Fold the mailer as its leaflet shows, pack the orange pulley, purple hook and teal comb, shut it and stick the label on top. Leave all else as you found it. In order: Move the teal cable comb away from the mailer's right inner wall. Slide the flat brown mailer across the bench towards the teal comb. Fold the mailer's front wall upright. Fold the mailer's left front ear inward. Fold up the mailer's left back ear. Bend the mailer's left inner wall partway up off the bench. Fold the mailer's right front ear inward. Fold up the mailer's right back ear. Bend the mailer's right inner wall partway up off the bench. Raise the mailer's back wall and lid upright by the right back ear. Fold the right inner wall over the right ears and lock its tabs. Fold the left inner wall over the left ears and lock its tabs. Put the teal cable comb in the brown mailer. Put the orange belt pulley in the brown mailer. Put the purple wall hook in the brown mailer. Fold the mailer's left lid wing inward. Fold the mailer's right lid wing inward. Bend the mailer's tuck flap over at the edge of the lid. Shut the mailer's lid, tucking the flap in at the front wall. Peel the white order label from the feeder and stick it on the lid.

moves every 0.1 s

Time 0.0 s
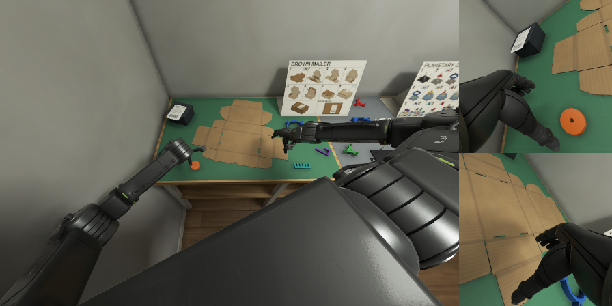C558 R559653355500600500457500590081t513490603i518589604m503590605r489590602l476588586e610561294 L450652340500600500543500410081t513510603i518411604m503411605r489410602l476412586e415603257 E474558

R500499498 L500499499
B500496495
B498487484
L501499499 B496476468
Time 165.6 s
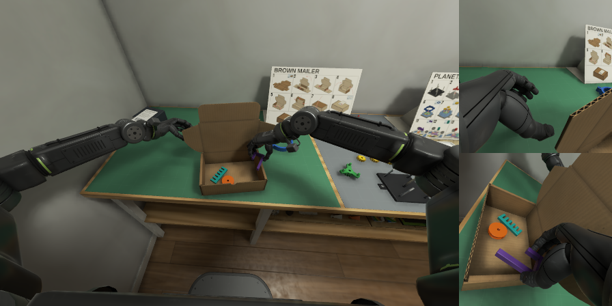C547 R525607340493600493410497544035t513515604i518562605m503563605r489558602l477558592e604561286 L459601366577564505500507400055t513495604i518427605m504427605r490427602l477425591e384565278 E502547

R469502498500475501500e471507523
R470506498501476501500e470508522
R475520498501480500500e472514518
R482535498501485500500e477519513
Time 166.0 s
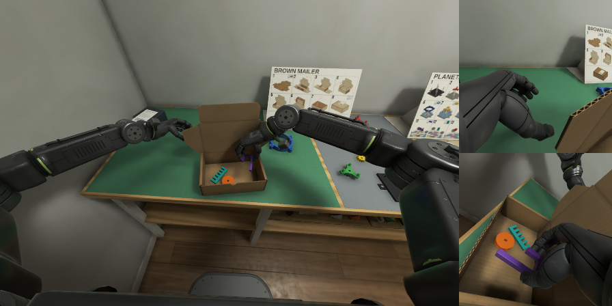C547 R514610340495600492401497516035t513515604i518562605m503563605r489558602l477558592e595564293 L459602366577564505500507400055t513495604i518427605m504427605r490427602l477425591e384565278 E502547

R489548498500491500500r501500501
R495553499
R499546499
R501535499r500498500
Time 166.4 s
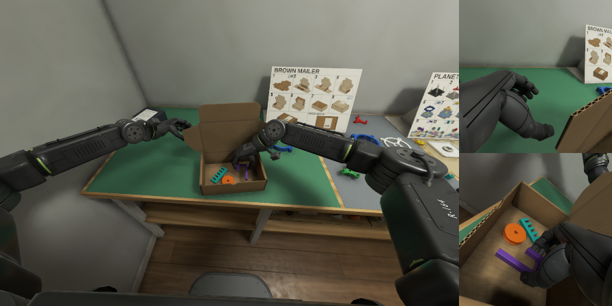C547 R511625340496600491400497508035t513515604i518562605m503563605r490558603l477558592e591572295 L459601366577564505500507400055t513495604i518427605m504427605r490427602l477425591e384565278 E502547

R501520499
hold
hold
hold
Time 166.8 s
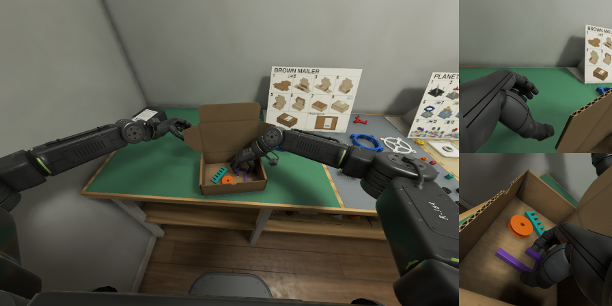C547 R511630340496600491400497508035t513515604i518562605m503563605r490557603l477558592e590574295 L459601366577564505500507400055t513495604i518427605m504427605r490427602l477425591e384565278 E502547

hold
Rt501514497i499491498m500495498r500499500
Rt500505500i500497500m500498500r500499500
Rt500499500i500501500m500501500r500501500l500501500
Rt500499500i500501500m500502500r500502500l500502500
Rt500499500i500502500m500502500r500503500l500503500
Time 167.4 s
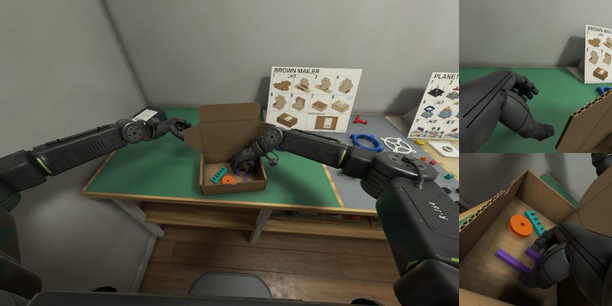C547 R511630340496600491400497508038t513513605i518563605m503564605r489557603l477559592e590574295 L459601366577564505500507400055t513495604i518427605m504427605r490427602l477425591e384565278 E502547

Rt500498500i500502500m500502500r500503500l500503500
Rt500495500i500505500m500505500r500507500l500507500
Rt500493500i500508500m500508500r500512500l500513500
Rr500512500
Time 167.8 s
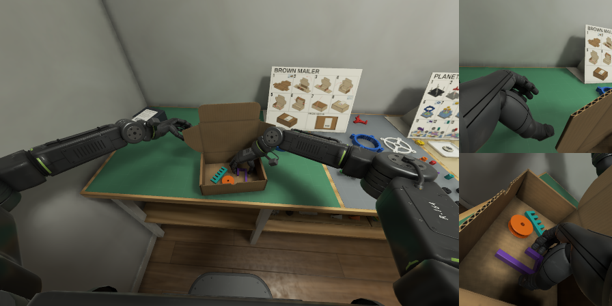C547 R511630340496600491400497508048t513509605i518569605m503569605r489566603l477568592e590574295 L459601366577564505500507400055t513495604i518427605m504427605r490427602l477425591e384565278 E502547

Rr500508499
Rt500499500l500502500
hold
hold
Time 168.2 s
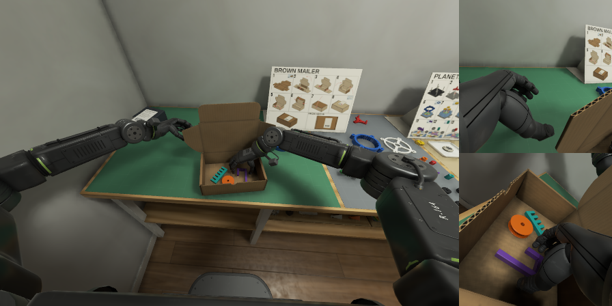C547 R511630340496600491400497508055t513506605i518573605m503573605r489573602l476575592e590574295 L459601366577564505500507400055t513495604i518427605m504427605r490427602l477425591e384565278 E502547

hold
L501499498
R500501499 L501499494
R500503499 L501499489
R501505498 L502499486
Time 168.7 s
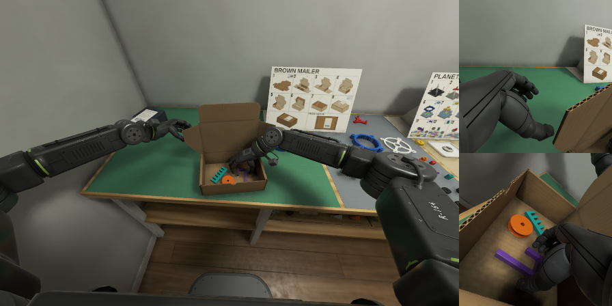C547 R511631340496600491400497508055t513505605i518573605m503573605r489574602l476575592e590574295 L459601364577564505501507400055t513495604i518427605m504427605r490427602l477425591e383564278 E502547

R501508498 L503499485
R501513499t500501500 L505500485
R501517499 L506501484
R502518499 L509501484
